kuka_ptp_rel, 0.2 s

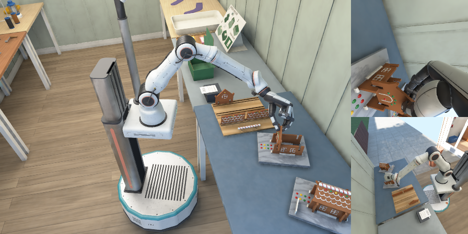R joints -7 33 93 110 -46 -120, 782 -105 171, 5 -75 -65, 100 6 1, 4, tips 21 51 176, 33 77 178, 9 75 178, -14 61 79, -31 60 72. Torso joints 541. Base. Camera 441 -1157 1218, -15 72 -68, 99 13 -8

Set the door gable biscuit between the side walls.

PTP_REL {A1 0.03, A2 0.47, A3 0.04, A4 -0.65, A5 0.10, A6 0.75}
GRIP(0.0)
